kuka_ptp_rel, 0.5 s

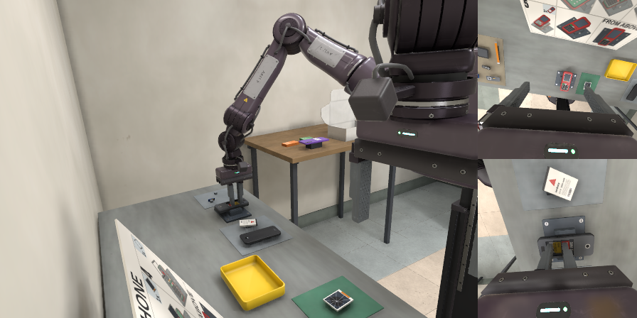R joints -28 133 -28 103 -23 25 -144, 361 -538 42, 0 0 -100, 99 -10 0, 19. L joints 133 19 -120 82 -84 41 145, 527 122 294, 0 0 -100, 0 -100 0, 110. Torso joints 730. Base. Camera 810 267 466, -48 -83 -29, -85 52 -7

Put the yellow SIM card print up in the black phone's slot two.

R: PTP_REL {A1 2.34, A2 1.31, A3 -1.10, A4 0.84, A5 -0.49, A6 1.32, A7 -0.01}
L: PTP_REL {A1 -0.01, A2 -0.05, A3 -0.01, A4 -0.05, A5 -0.01, A6 0.01, A7 -0.02}
